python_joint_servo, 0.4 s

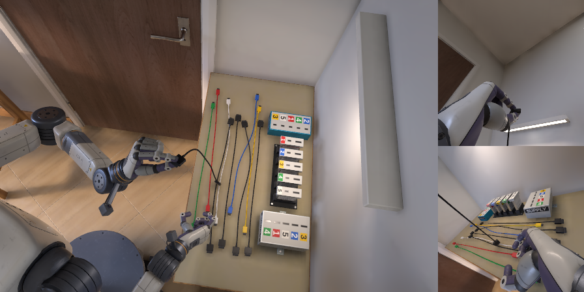R joints -35 12 21 135 21 -42 78, 407 -329 881, 70 51 -50, 53 -84 -12, 22, tips 17 21 107, 17 73 107, 6 43 74, -10 40 66, -21 39 59. L joints 63 -4 -80 106 -66 -53 126, 410 -272 1273, 44 -88 16, -19 -27 -94, 0, tips 16 -38 124, 17 -56 126, 7 -45 63, -10 -43 56, -22 -41 51. Torso joints 701. Base. Camera 207 -480 2000, 37 17 -91, 50 -86 4
right.servo_j([-0.614, 0.212, 0.369, 2.364, 0.368, -0.726, 1.359])
right.gripper.move(0.022)
right.move_thumb(0.017, 0.021, 0.107)
right.move_index(0.017, 0.073, 0.107)
right.move_middle(0.006, 0.043, 0.074)
right.move_ring(-0.010, 0.040, 0.066)
right.move_little(-0.021, 0.039, 0.059)
left.servo_j([1.106, -0.070, -1.404, 1.847, -1.155, -0.929, 2.200])
left.gripper.move(0.000)
left.move_thumb(0.016, -0.038, 0.124)
left.move_index(0.017, -0.056, 0.126)
left.move_middle(0.007, -0.045, 0.063)
left.move_ring(-0.010, -0.043, 0.056)
left.move_little(-0.022, -0.041, 0.051)
torso.move(0.701)
base.move(0.000, 0.000, 0.000)

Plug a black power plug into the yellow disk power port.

right.servo_j([-0.614, 0.213, 0.369, 2.364, 0.369, -0.725, 1.359])
right.move_index(0.016, 0.073, 0.107)
left.servo_j([1.111, -0.071, -1.405, 1.846, -1.153, -0.934, 2.202])
left.move_thumb(0.019, -0.060, 0.115)
left.move_index(0.021, -0.032, 0.115)
left.move_ring(-0.010, -0.044, 0.056)
left.move_little(-0.021, -0.041, 0.051)
